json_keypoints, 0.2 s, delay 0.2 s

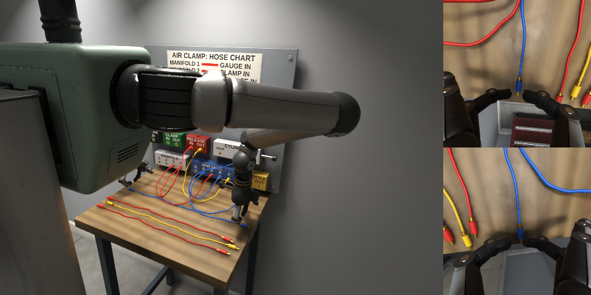R 400 -281 42, 5 0 -100, 100 -5 5, 16, tips 0 -18 129, 23 98 133, 0 16 130, -23 99 132. L 417 240 42, 5 1 -100, -100 1 -5, 16, tips 0 18 129, 23 -102 130, 0 -16 131, -23 -100 131. Base. Camera -295 -495 604, 85 37 -37, 41 -91 3
{"right": {"points": [393.8, -280.8, 162.3, 382.3, -280.1, 41.5, 418.2, -282.0, 43.4], "thumb": [0.0, -18.0, 129.0], "index": [23.0, 98.3, 133.0], "middle": [0.0, 15.7, 130.1], "ring": [-23.0, 99.3, 132.1]}, "left": {"points": [410.2, 238.9, 162.3, 398.6, 240.3, 41.5, 434.6, 239.9, 43.4], "thumb": [0.0, 17.6, 128.9], "index": [23.0, -101.6, 130.1], "middle": [0.0, -16.2, 130.9], "ring": [-23.0, -100.2, 131.4]}, "base": [0.0, 0.0, 0.000]}

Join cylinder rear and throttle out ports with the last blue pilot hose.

{"right": {"points": [404.3, -273.8, 132.0, 393.4, -273.2, 11.1, 429.4, -274.7, 13.3], "thumb": [0.0, -18.2, 129.2], "index": [23.0, 101.9, 129.4], "middle": [0.0, 16.1, 130.2], "ring": [-23.0, 102.2, 129.3]}, "left": {"points": [411.9, 233.7, 130.3, 400.2, 235.3, 9.5, 436.0, 234.5, 11.3], "thumb": [0.0, 17.9, 128.9], "index": [23.0, -102.7, 129.1], "middle": [0.0, -16.1, 131.0], "ring": [-23.0, -103.5, 128.1]}}
